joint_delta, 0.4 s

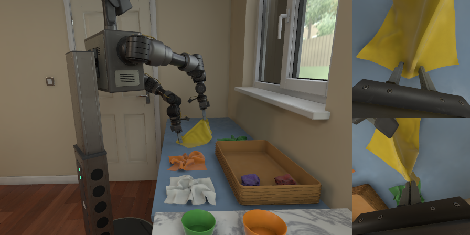R joints 81 -6 -109 43 -71 -2 0, 634 -63 961, 11 -9 -99, 62 79 0, 3. L joints 61 5 -104 75 -56 -30 125, 477 10 816, 16 -11 -98, -48 -88 2, 40. Torso joints 895. Base. Camera -353 -1129 1299, 56 80 -22, 82 -58 -2

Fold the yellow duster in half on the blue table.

R500498498494501503497498 L496498498489507503491500 B500500500
